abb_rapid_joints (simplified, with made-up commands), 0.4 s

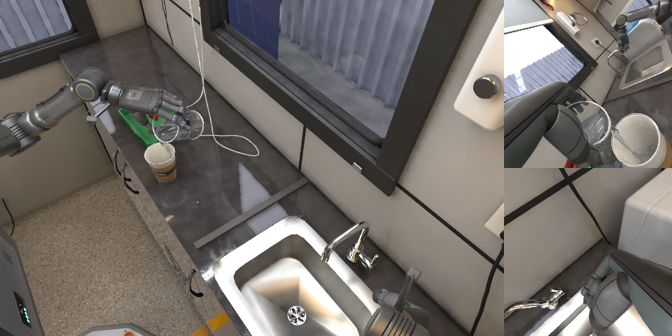R joints 36 40 95 45 -93 88, 747 -386 123, 26 68 -69, 56 -69 -47, 0, tips 25 52 96, 21 56 148, 7 52 88, -12 48 79, -26 46 71. L joints 17 53 123 74 -56 -18, 599 308 166, 45 -27 -85, -52 70 -49, 92, tips 25 -3 147, 25 -118 150, 3 -108 150, -16 -105 145, -37 -90 132. Torso joints 708. Camera 351 -479 907, 36 54 -76, 82 -57 -2
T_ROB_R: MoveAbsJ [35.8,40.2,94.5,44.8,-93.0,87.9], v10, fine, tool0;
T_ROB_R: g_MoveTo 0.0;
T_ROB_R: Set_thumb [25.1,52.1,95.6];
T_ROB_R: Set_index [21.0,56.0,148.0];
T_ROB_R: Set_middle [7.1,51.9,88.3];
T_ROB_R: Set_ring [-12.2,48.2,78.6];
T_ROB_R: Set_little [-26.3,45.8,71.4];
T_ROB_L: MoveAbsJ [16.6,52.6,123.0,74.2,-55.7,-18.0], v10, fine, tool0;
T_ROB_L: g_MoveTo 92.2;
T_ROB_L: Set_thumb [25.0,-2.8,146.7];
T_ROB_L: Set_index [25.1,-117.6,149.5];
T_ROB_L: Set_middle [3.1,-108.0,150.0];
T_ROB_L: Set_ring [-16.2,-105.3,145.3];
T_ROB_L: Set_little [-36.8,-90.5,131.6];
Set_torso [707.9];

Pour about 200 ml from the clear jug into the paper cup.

T_ROB_R: Set_thumb [25.8,52.2,95.5];
T_ROB_R: Set_index [20.7,57.0,148.2];
T_ROB_R: Set_middle [7.1,52.0,88.5];
T_ROB_R: Set_ring [-12.2,48.2,78.5];
T_ROB_R: Set_little [-26.0,46.1,71.6];
T_ROB_L: MoveAbsJ [15.6,52.7,124.4,72.7,-54.0,-18.9], v20, fine, tool0;
T_ROB_L: g_MoveTo 77.7;
T_ROB_L: Set_thumb [17.4,-14.1,145.0];
T_ROB_L: Set_index [25.2,-116.7,150.5];
T_ROB_L: Set_middle [4.0,-94.5,148.8];
T_ROB_L: Set_ring [-15.3,-98.1,145.1];
T_ROB_L: Set_little [-34.3,-87.2,131.6];
